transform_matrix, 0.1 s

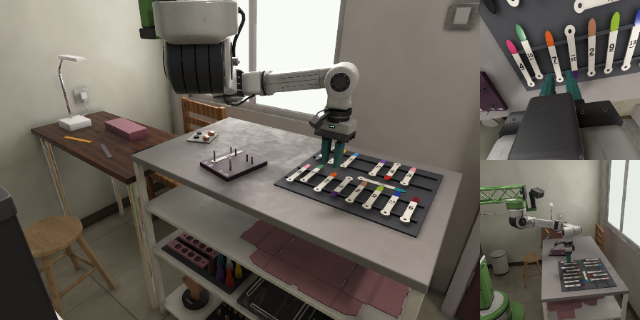R 681 -137 941, 0 0 -100, -5 -100 0, 24. Base. Camera -81 -412 1321, 71 56 -44, 61 -79 -1
matrix: 0.999 -0.048 -0.001 0.681 -0.048 -0.999 0.003 -0.137 -0.002 -0.003 -1.000 0.941; gripper: 0.024
base: 0.000 0.000 0.000

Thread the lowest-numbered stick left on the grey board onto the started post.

matrix: 1.000 -0.028 -0.002 0.687 -0.028 -1.000 0.003 -0.188 -0.002 -0.003 -1.000 0.934
